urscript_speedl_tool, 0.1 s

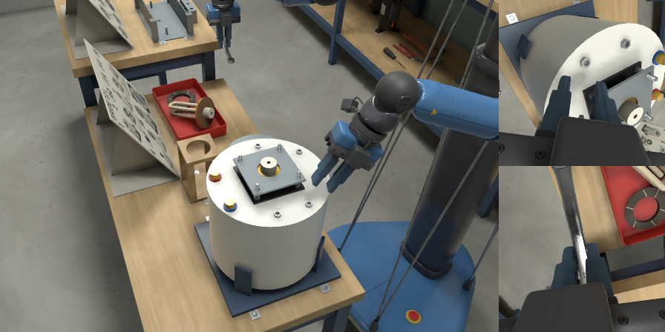R -71 761 1352, 0 100 0, -97 0 -25, 13. L 156 679 666, -47 87 -11, -88 -47 5, 26. Base. Camera 1691, 1 69 72, 100 -1 0

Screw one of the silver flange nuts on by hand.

speedl(in_tool([0.000, 0.000, 0.000, 0.00, 0.00, 0.00]), a=5) # right
rq_move(255) # right
speedl(in_tool([0.017, 0.038, 0.016, 0.74, 0.04, -1.99]), a=5) # left
rq_move(185) # left
set_base([0.000, 0.000, 0.00])
